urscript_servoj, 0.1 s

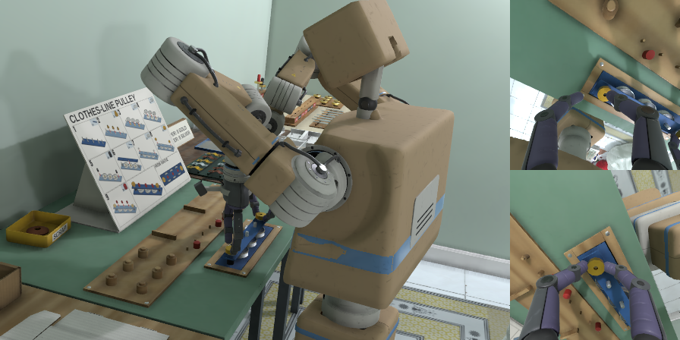R joints 123 10 -109 123 -63 17 43, 300 -113 45, 0 0 -100, -93 37 0, 20, tips 0 -18 145, 0 19 146. L joints 128 10 -103 134 -61 19 -11, 251 114 65, 0 0 -100, 69 -72 0, 35, tips 0 26 146, 0 -26 146. Torso joints 373. Base. Camera -325 1147 635, 44 -84 -32, -87 -49 9
servoj([2.1516, 0.1813, -1.8952, 2.1397, -1.1062, 0.3054, 0.7580]) # right
rq_move(214) # right
set_thumb([0.000, -0.018, 0.145]) # right
set_index([0.000, 0.019, 0.146]) # right
servoj([2.2385, 0.1746, -1.8043, 2.3375, -1.0692, 0.3366, -0.1976]) # left
rq_move(184) # left
set_thumb([0.000, 0.026, 0.146]) # left
set_index([0.000, -0.026, 0.146]) # left
set_torso([0.373])
set_base([0.000, 0.000, 0.0000])

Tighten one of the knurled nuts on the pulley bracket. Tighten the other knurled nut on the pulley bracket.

servoj([2.1566, 0.1789, -1.8917, 2.1418, -1.1109, 0.3059, 0.7770]) # right
rq_move(249) # right
set_thumb([0.000, 0.015, 0.126]) # right
set_index([0.000, -0.028, 0.114]) # right
servoj([2.2377, 0.1753, -1.8053, 2.3372, -1.0692, 0.3359, -0.1990]) # left
set_index([0.000, -0.025, 0.146]) # left
